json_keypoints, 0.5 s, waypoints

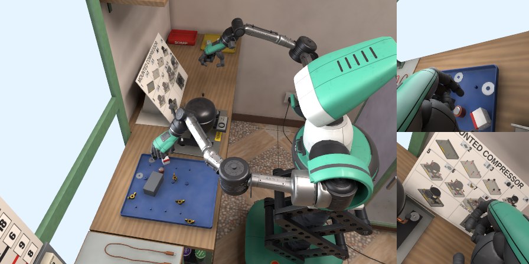R 493 -433 1037, -1 1 -100, 100 0 -1, 25, tips 16 19 107, 17 74 108, 6 44 74, -10 40 66, -22 39 59. L 649 -23 865, 1 0 -100, -83 -56 0, 38, tips 15 -10 124, 15 -83 125, 6 -44 75, -10 -40 67, -21 -39 60. Base. Camera 393 747 1848, 9 -68 -73, -99 -14 0
{"right": {"points": [494.4, -433.4, 1157.3, 470.9, -432.5, 1037.5, 515.8, -432.6, 1037.1], "thumb": [16.3, 19.1, 106.9], "index": [16.5, 74.3, 107.9], "middle": [6.2, 43.7, 74.4], "ring": [-9.7, 40.4, 66.1], "little": [-21.6, 39.1, 59.3]}, "left": {"points": [647.9, -22.9, 984.7, 624.5, -39.4, 864.6, 672.5, -6.8, 864.8], "thumb": [15.2, -10.2, 124.2], "index": [15.0, -82.9, 125.5], "middle": [6.0, -43.6, 74.5], "ring": [-9.7, -40.4, 66.5], "little": [-21.3, -38.8, 60.1]}, "base": [0.0, 0.0, 0.000]}

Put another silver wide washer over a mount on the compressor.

{"right": {"points": [494.7, -433.5, 1157.8, 471.2, -432.6, 1038.0, 516.1, -432.7, 1037.6], "middle": [6.3, 43.7, 74.5], "ring": [-9.8, 40.4, 66.0], "little": [-21.5, 39.1, 59.4]}, "left": {"points": [643.4, -30.3, 964.3, 623.1, -43.4, 844.2, 664.7, -15.7, 844.5], "thumb": [15.2, -15.2, 124.2], "index": [15.0, -77.9, 125.5], "middle": [6.8, -43.5, 74.1], "ring": [-9.8, -40.4, 66.8], "little": [-21.1, -39.3, 60.0]}, "base": [0.0, 0.1, 0.000]}
